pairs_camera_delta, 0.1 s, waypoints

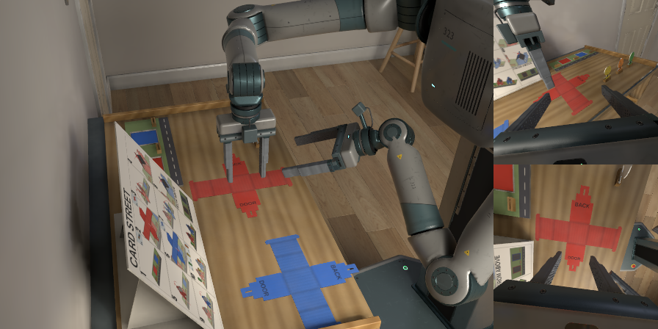R -2 22 1301, 0 79 61, 97 -14 18, 70. L 120 -22 1349, -87 17 46, 29 -59 76, 128. Base. Camera 908, 0 -79 -62

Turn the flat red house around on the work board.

R: position x=-1 y=+22 z=+16 | L: position x=+0 y=+0 z=+0 | base forward=+0 left=+1 turn_left=+0.0
